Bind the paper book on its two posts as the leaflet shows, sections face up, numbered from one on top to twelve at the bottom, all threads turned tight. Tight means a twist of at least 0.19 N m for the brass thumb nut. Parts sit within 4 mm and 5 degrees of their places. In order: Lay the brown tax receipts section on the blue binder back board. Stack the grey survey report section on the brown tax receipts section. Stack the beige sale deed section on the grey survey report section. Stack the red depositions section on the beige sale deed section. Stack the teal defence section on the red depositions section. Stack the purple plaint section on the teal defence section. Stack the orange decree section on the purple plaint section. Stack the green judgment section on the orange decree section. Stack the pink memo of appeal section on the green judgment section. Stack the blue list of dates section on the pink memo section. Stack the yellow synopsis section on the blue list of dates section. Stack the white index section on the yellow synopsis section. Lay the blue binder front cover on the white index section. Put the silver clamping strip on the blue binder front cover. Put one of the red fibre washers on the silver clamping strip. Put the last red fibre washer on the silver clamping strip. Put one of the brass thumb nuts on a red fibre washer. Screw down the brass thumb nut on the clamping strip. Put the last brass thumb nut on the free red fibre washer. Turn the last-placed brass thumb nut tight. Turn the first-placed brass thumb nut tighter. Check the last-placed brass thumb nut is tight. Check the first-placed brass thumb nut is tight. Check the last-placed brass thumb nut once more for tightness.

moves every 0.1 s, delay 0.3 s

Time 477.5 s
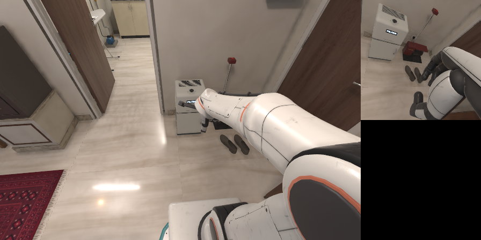C547 R537648379500600500543500590019t524538655i524595657m509562606r486557594l469555584e539532256

B519500500
B514500500
B510500500
B505501500
B503501502
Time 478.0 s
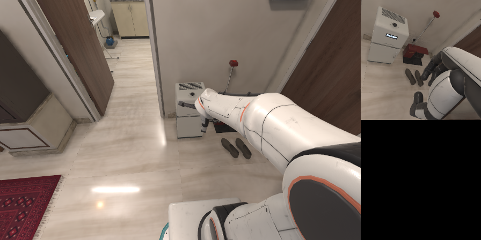C547 R537648379500600500543500590019t524538655i524595657m509562606r486557594l469555584e539532257

B504500506
B509500512
B515500520
B520500526
B524500533
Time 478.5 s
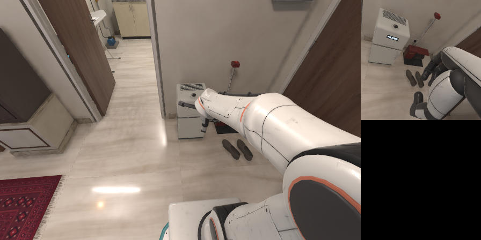C547 R537648379500600500544500590019t524538655i524595657m509562606r486557594l469555584e539532258

B528501539
B533502545
B538502550
B542502556
B545502561
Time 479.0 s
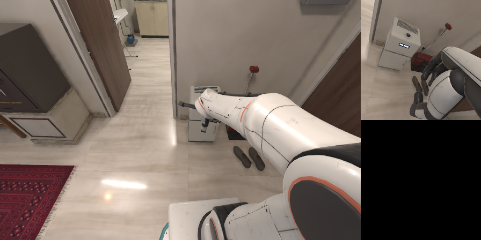C547 R537648379500600500543500590019t524538655i524595657m509562606r486557594l469555584e539532257

B548503565
B552504570
B554504573
B555504576
B558504580
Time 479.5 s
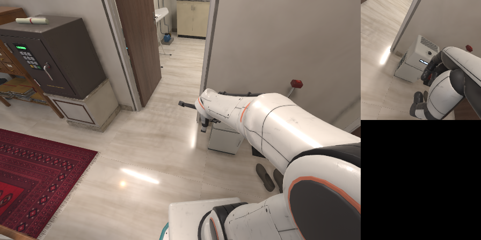C547 R537648379500600500543500590019t524538655i524595657m509562606r486557594l469555584e539532255

B559504580
B561504582
B561505583
B562505584
B562505583
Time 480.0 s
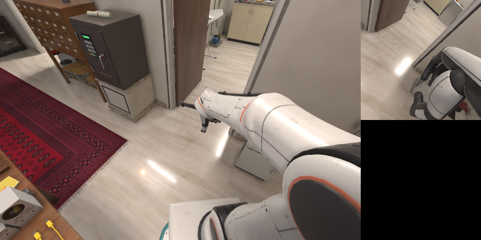C547 R537648379500600500543500590019t524538655i524595657m509562606r486557594l469555584e539532255

B562504584
B560504582
B557504578
B557505577
B554504573
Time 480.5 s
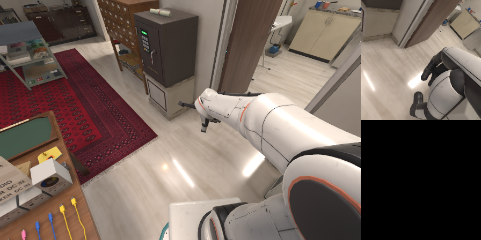C547 R537648379500600500543500590019t524538655i524595657m509562606r486557594l469555584e539532255

B552503570
B549503567
B545503561
B542502557
B538502552
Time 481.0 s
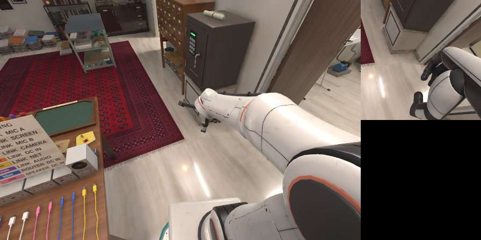C547 R537648379500600500544500590019t524538655i524595657m509562606r486557594l469555584e539532255

B534501546
B530501540
B525501533
B520501528
B515500521
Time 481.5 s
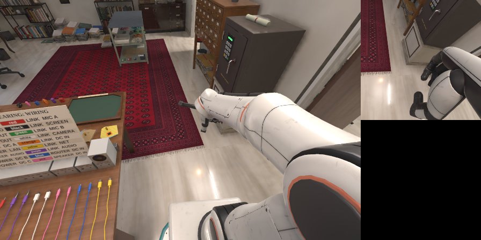C547 R537648379500600500544500590019t524538655i524595657m509562606r486557594l469555584e539532256

B510500514
B506500508
hold
B504500500
B508500500
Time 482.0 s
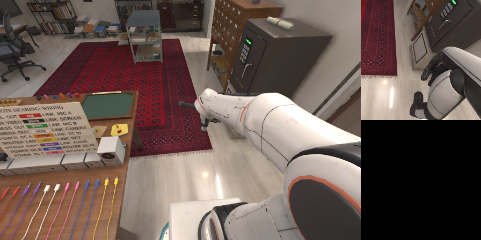C547 R537648379500600500543500590019t524538655i524595657m509562606r486557594l469555584e539532258

B513500500
B517500500
B521500500
B524500500
B529500500
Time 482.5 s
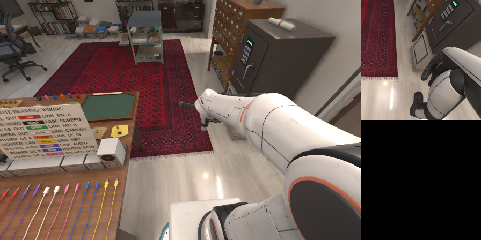C547 R537648379500600500543500590019t524538655i524595657m509562606r486557594l469555584e539532257

B533500501
B536500501
B540500501
B544500501
B547500501
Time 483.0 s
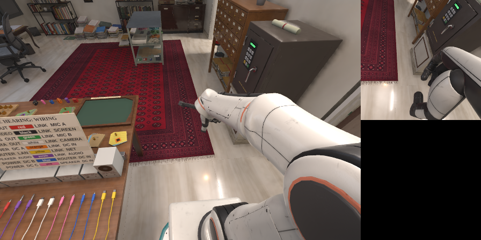C547 R537648379500600500543500590019t524538655i524595657m509562606r486557594l469555584e539532256

B551500500
B553500501
B556500501
B559500501
B562500501
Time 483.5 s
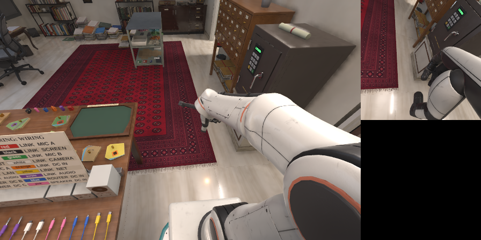C547 R537648379500600500544500590019t524538655i524595657m509562606r486557594l469555584e539532255

B563500501
B567500501
B568500501
B570500501
B571500502
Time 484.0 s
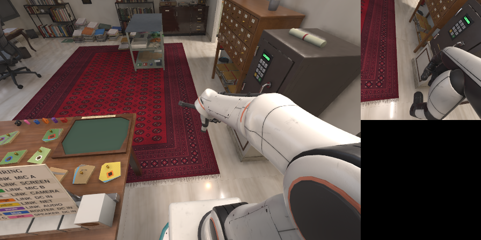C547 R537648379500600500543500590019t524538655i524595657m509562606r486557594l469555584e539532255

B572500502
B573500501
B574500501
B574501501
B575501501
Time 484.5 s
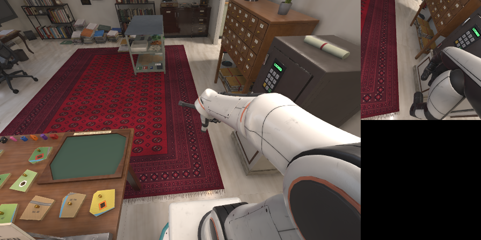C547 R537648379500600500544500590019t524538655i524595657m509562606r486557594l469555584e539532254

B574500502
B574500502
B575500501
B574500501
B572500501
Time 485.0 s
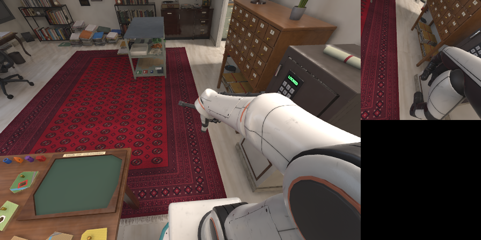C547 R537648379500600500544500590019t524538655i524595657m509562606r486557594l469555584e539532254

B571500501
B574500501
B572500502
B569500501
B564500501
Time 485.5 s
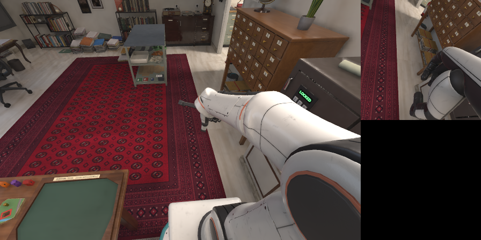C546 R536645385500600503543498590019t524538655i524595657m509562606r486557594l470555585e538533265

B559500501
B557500501
B555500501
B552500501
B550500501
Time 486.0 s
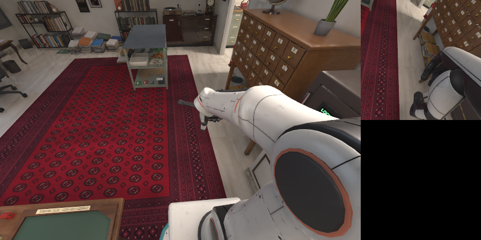C546 R536648386500600500543500590019t524538655i524595657m509562606r486557594l470555585e538533268

B548500501
B545500501
B541500501
B537500501
B533500501
